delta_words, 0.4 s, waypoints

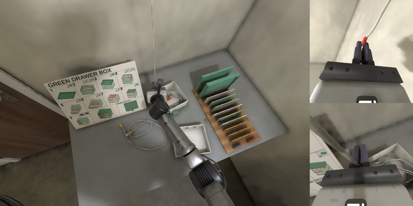R -1 660 401, -11 32 94, 99 0 11, 3. L 0 -175 394, 69 36 62, -72 32 62, 5. Base. Head 17 66. Camera 803, 0 91 41, 100 0 0

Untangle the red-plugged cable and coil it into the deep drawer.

R right 32 down 28 near 42 tipaway 0 close 2 L right 38 down 30 near 42 tipnear 8 tipleft 8 close 5 B500500500
